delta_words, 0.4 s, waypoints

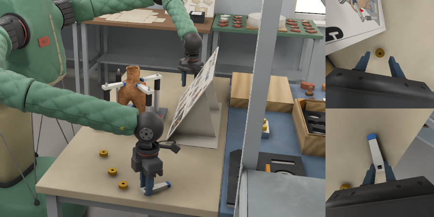R -24 738 1017, -1 100 0, 47 0 -88, 25. L 151 704 1787, 0 100 0, -80 0 60, 54. Camera 752, 1 42 91, 100 -3 0

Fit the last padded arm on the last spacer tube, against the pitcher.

R up 40 away 20 tipaway 0 close 25 L right 0
